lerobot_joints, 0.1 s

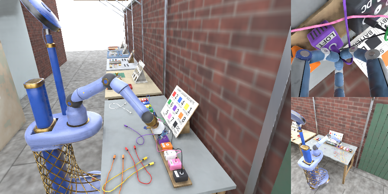R joints 26 54 -11 79 65 48 -108, 657 -221 915, 54 32 -78, 68 39 63, 2, tips 0 -9 129, 11 4 135, -6 2 132. Torso joints 577. Base. Camera 344 -1199 1618, 17 91 -38, 98 -19 -2
{"j1.pos": 26.4, "j2.pos": 54.5, "j3.pos": -10.8, "j4.pos": 79.4, "j5.pos": 65.5, "j6.pos": 47.9, "j7.pos": -108.4, "grip.pos": 2, "thumb_x.pos": 0.0, "thumb_y.pos": -9.4, "thumb_z.pos": 128.9, "index_x.pos": 10.6, "index_y.pos": 4.0, "index_z.pos": 134.5, "middle_x.pos": -6.2, "middle_y.pos": 2.2, "middle_z.pos": 132.4, "t1.pos": 577.0, "forward.pos": 0.0, "left.pos": 0.0, "turn_left.pos": 0.0}

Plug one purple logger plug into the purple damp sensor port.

{"j1.pos": 26.1, "j2.pos": 54.3, "j3.pos": -10.9, "j4.pos": 79.5, "j5.pos": 65.1, "j6.pos": 47.8, "j7.pos": -107.9, "grip.pos": 3, "thumb_x.pos": 0.0, "thumb_y.pos": -2.9, "thumb_z.pos": 124.5, "index_x.pos": -11.1, "index_y.pos": -6.5, "index_z.pos": 115.3, "middle_x.pos": 12.9, "middle_y.pos": -7.4, "middle_z.pos": 116.0, "t1.pos": 576.3, "forward.pos": -0.1, "left.pos": -0.1, "turn_left.pos": 0.0}
